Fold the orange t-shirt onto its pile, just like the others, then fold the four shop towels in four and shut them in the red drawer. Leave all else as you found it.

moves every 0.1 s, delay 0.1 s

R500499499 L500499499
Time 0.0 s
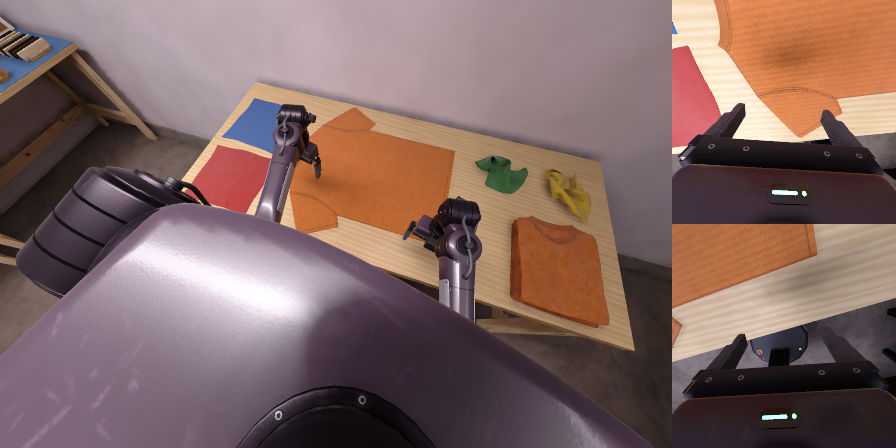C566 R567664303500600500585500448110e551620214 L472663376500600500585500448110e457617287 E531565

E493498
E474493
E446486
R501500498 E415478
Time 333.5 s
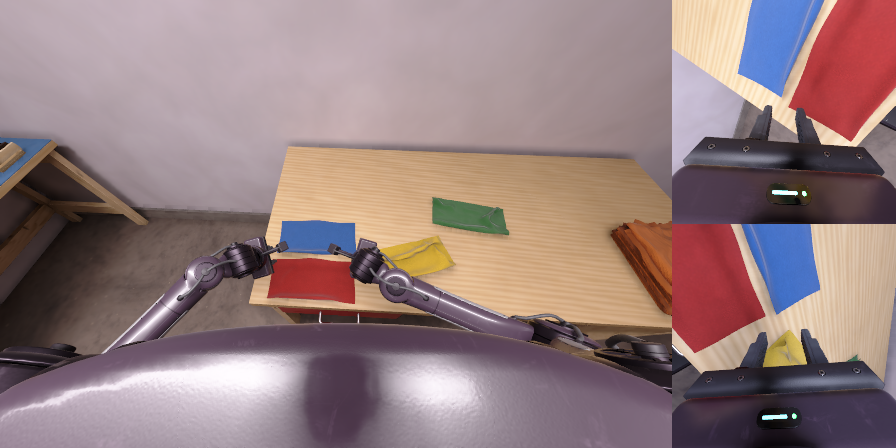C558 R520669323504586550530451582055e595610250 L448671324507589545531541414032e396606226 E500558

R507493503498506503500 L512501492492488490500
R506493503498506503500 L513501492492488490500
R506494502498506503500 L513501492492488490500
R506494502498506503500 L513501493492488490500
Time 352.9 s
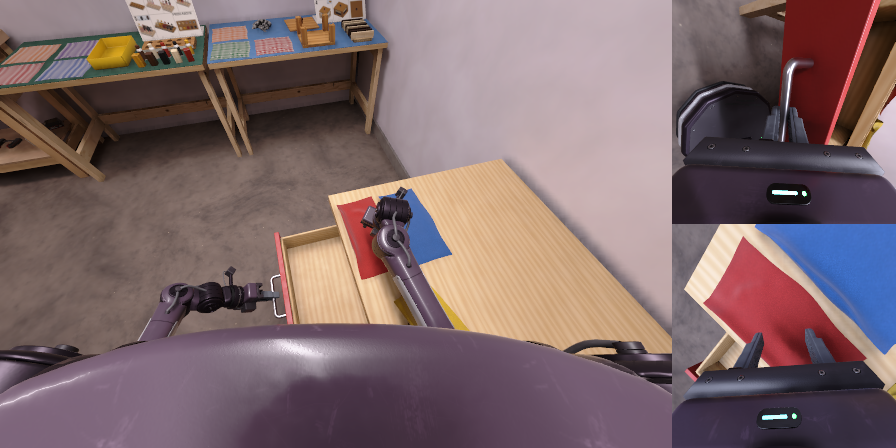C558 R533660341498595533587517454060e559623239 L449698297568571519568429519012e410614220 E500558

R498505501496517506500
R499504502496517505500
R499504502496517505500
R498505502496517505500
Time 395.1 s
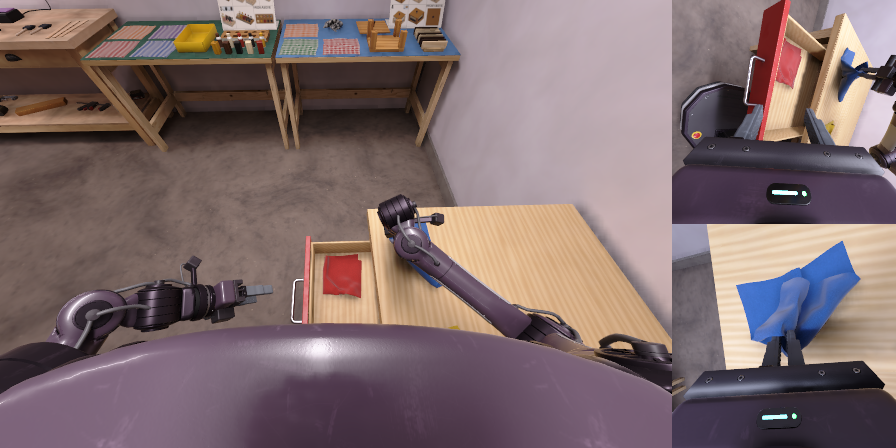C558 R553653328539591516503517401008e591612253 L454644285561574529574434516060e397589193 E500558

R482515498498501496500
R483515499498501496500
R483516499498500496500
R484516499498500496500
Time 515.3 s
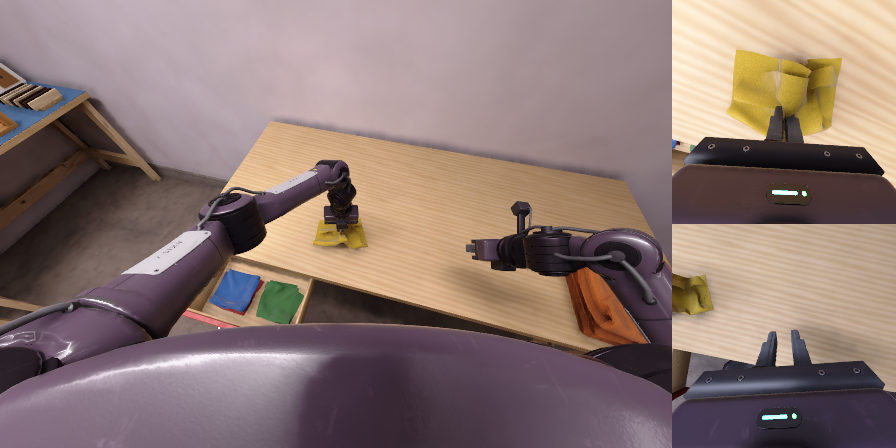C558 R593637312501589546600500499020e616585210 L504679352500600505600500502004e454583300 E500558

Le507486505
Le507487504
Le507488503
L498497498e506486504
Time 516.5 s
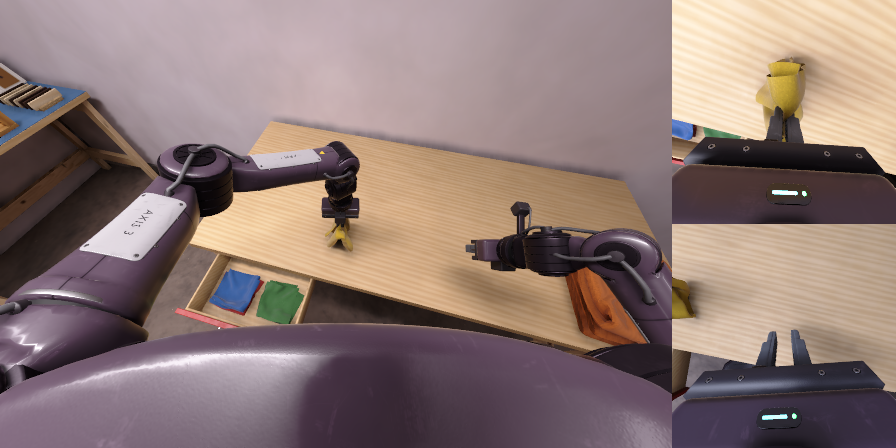C558 R593637312501589546600500499020e616585210 L503662347501600506600499496004e445564308 E500558

L495481479500505500500e486487502
L495484477500505500500
L495489475500505500500
L494493472500505500500
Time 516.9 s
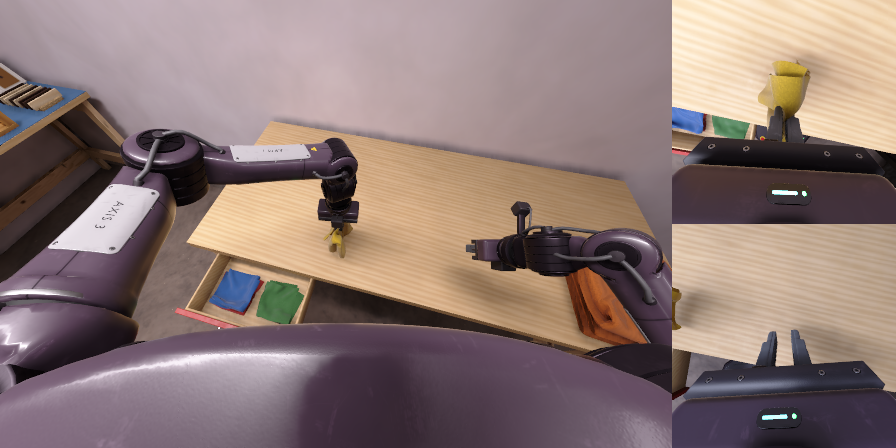C558 R593637312501589546600500499020e616585211 L502654338501600507599500488004e437559308 E500558

L494495471500505500500
L494495472500504500500
L496497482500503500500
L498499493
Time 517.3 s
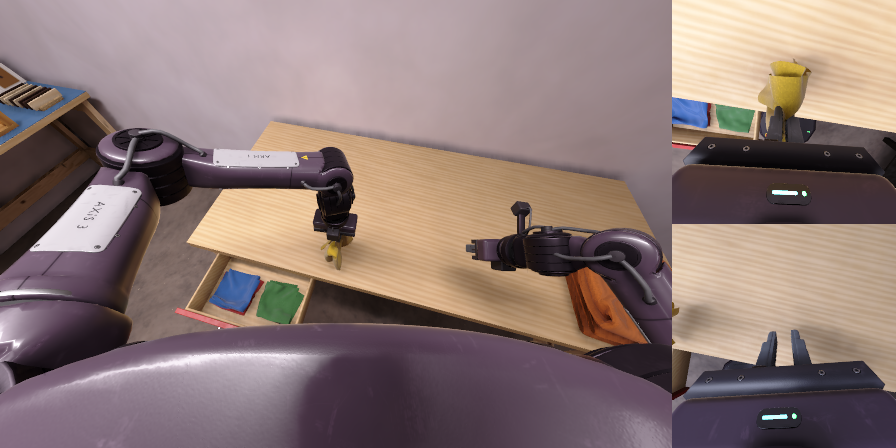C558 R593637313501589546600500499020e616585211 L500652328502600507598500482004e430558308 E500558

hold
hold
L499499499
hold
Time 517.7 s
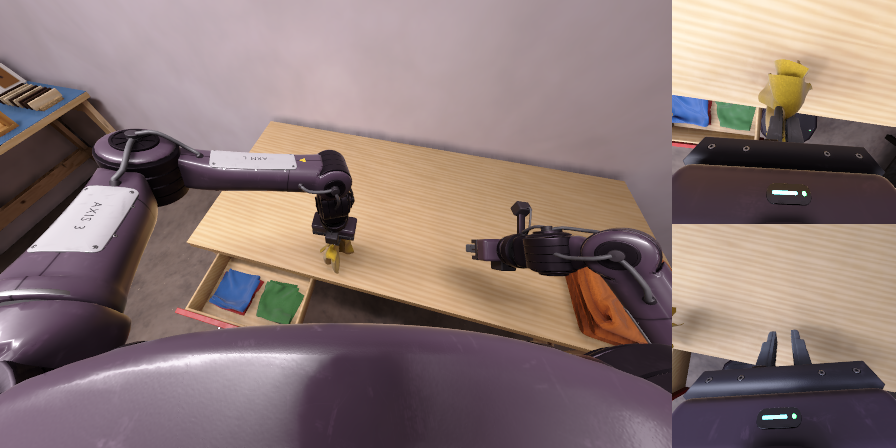C558 R593637313501589546600500499020e616585211 L499651325502600507598500480004e430558308 E500558

hold
hold
hold
hold
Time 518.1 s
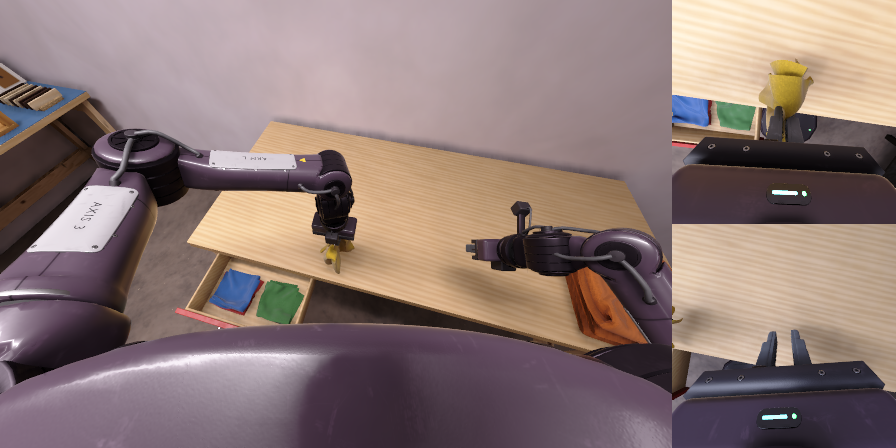C558 R593637313501589546600500499020e616585211 L499651325502600507598500480004e430558308 E500558

hold
hold
hold
hold
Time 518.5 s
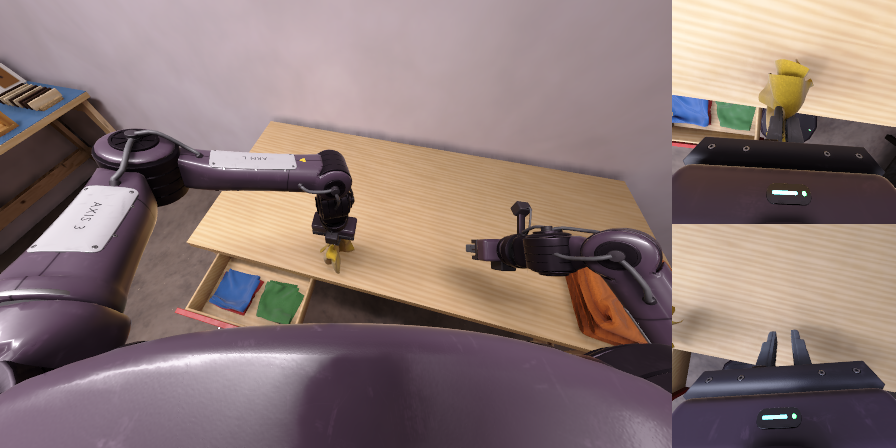C558 R593637313501589546600500499020e616585211 L499651325502600507598500480004e430558308 E500558

hold
hold
hold
hold
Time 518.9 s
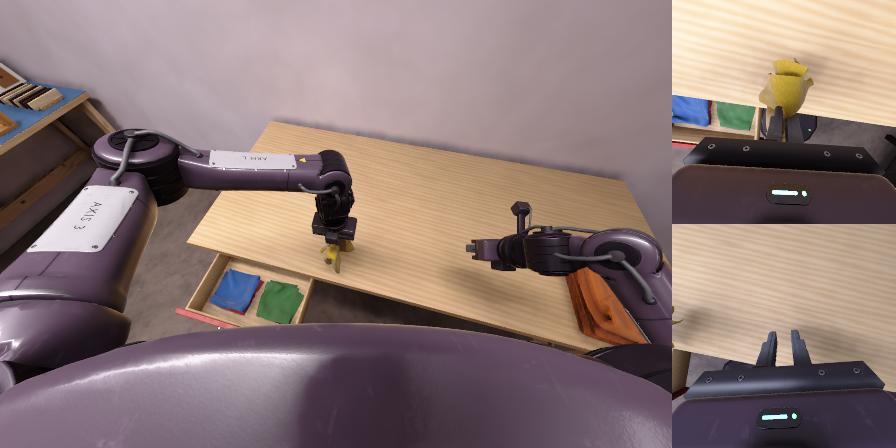C558 R593637313501589546600500499020e616585211 L499651325502600507598500480004e430558308 E500558

hold
hold
hold
hold
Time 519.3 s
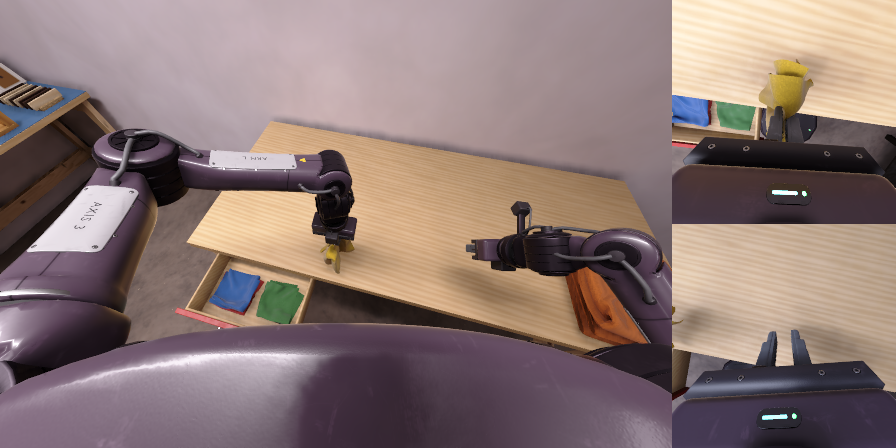C558 R593637313501589546600500499020e616585211 L499651325502600507598500480004e430558308 E500558

hold
L496500485501501499500
L493500471501503498500e487501497
L491501465501504498500e486499497
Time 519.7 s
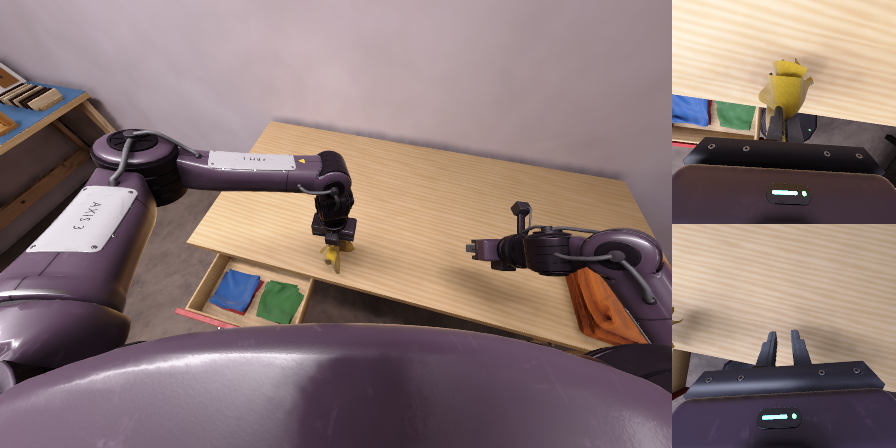C558 R593637312501589546600500499020e616585210 L499651323502600507598499480004e428558307 E500558

L490501466501504498500e487502496
L491502467501503498500e487504496
L492503467501502498500
L493506468501501497500
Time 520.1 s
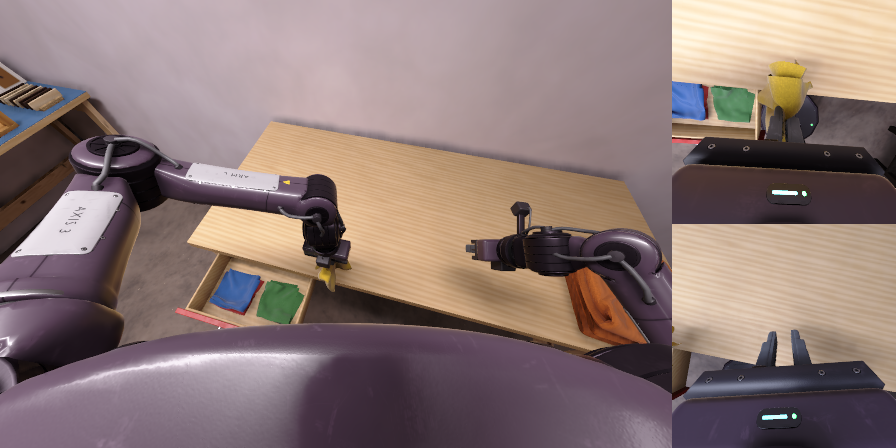C558 R593637313501589546600500499020e616585211 L495652308506599509597497475004e422559306 E500558

L493509468501501497500
L492511468501501496500
L492512469501500496500
L495519477500500497500
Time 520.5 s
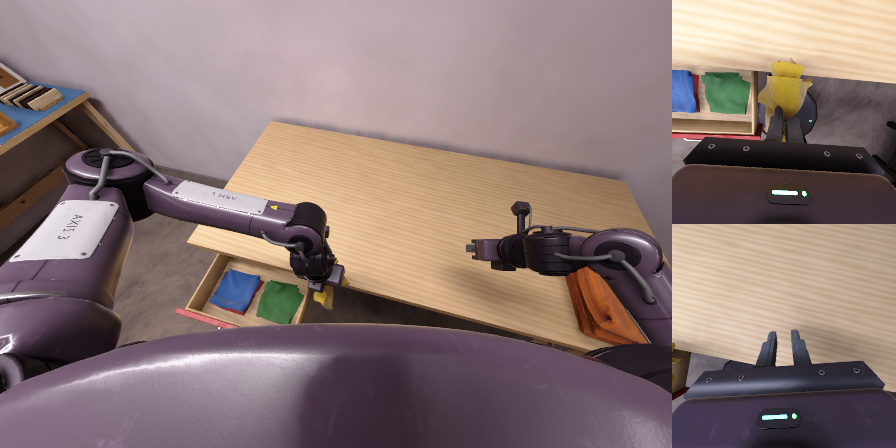C558 R593637313501589546600500499020e616585211 L492656295510599511596493473004e416564303 E500558

L496527485498500497500e494514492
L497531489497500497500
L498531490497501497500
L497531492497501498500
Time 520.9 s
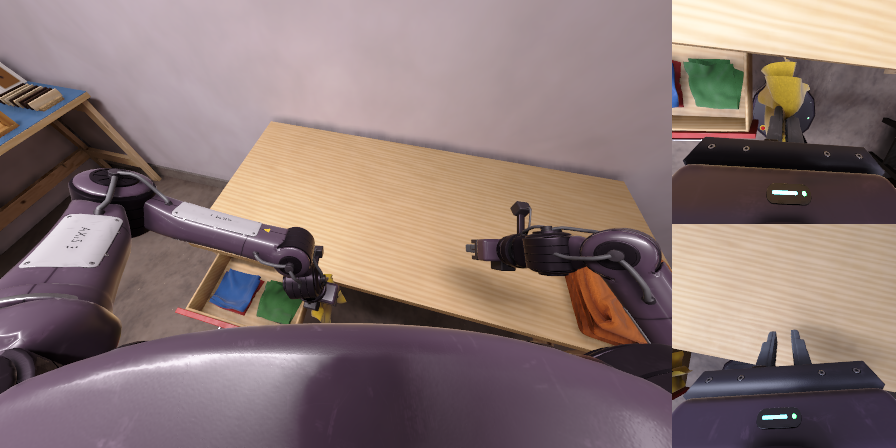C558 R593637313501589546600500499020e616585211 L491667287514599508596488474004e413571300 E500558

L497531494
L497531496497500499500e502512496
L496530498496501499500e502510497
L492526500497501498500e496507495
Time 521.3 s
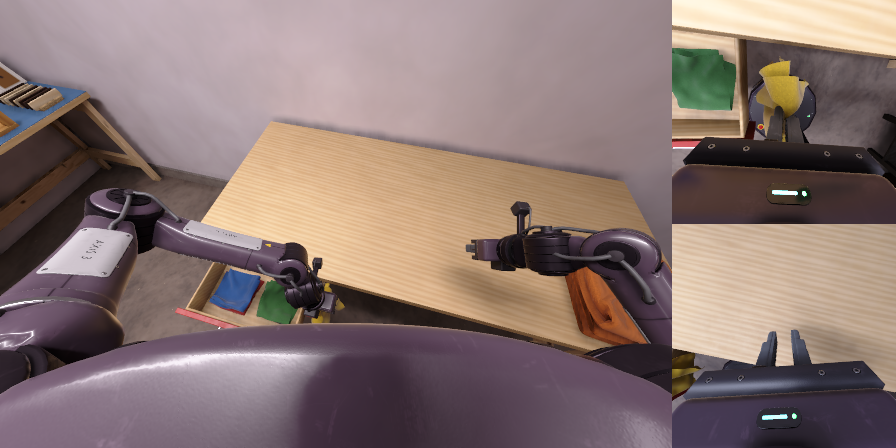C558 R593637313501589546600500499020e616585211 L490681285516599504596486474004e413577297 E500558

L488521501498500497500
L483515502497500495500
L480511503497501495500
L479510504497501495500
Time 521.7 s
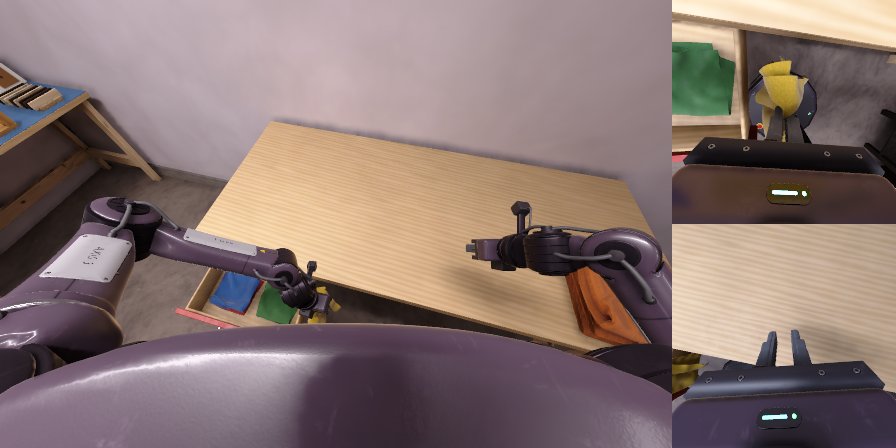C558 R593637313501589546600500499020e616585211 L485691285520598499595480474004e409580294 E500558

L479510504498500494500
L479510504498500494500
L479509503497500494500e481501484
L478509504497500494500e483501484
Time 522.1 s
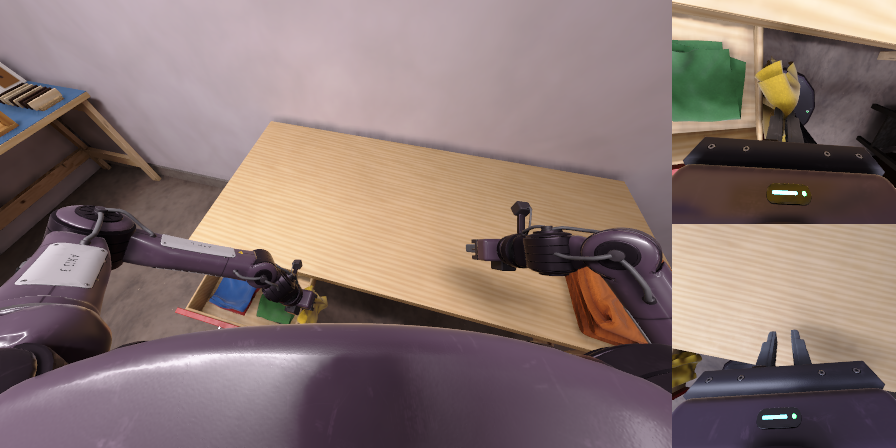C558 R593637313501589546600500499020e617585211 L476695288528596495593472474004e401578289 E500558

L478508504498500494500
L478508504498501494500
L478508504498500494500
L479508505498500494500
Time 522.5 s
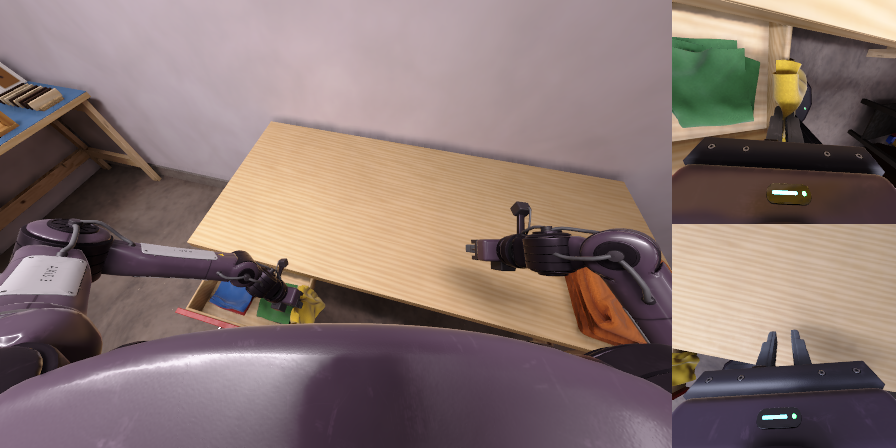C558 R593637313501589546600500499020e617585211 L467700290536593491589463475004e394578283 E500558

L479509504498500495500
L479509504499500495500
L478509505499500495500
L479510505499500495500
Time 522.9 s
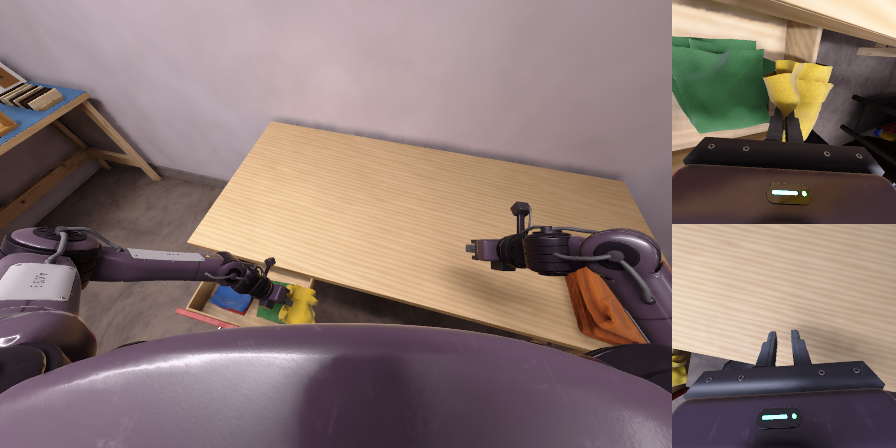C558 R593637313501589546600500499020e616585211 L458704292543589488586455476004e391579279 E500558

L479511505499500495500
L480511505499500496500
L481512504499500497500e505506502
L481512504499500497500
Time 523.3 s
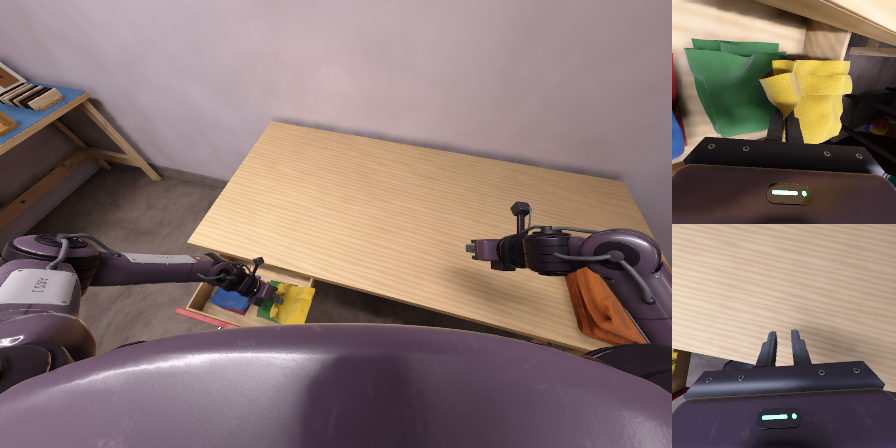C558 R593637313501589546600500499020e617585211 L449709295550586487583449477004e391581277 E500558

L481512505499500497500
L481512504500500497500
L482512504500500498500
L483512503500500498500
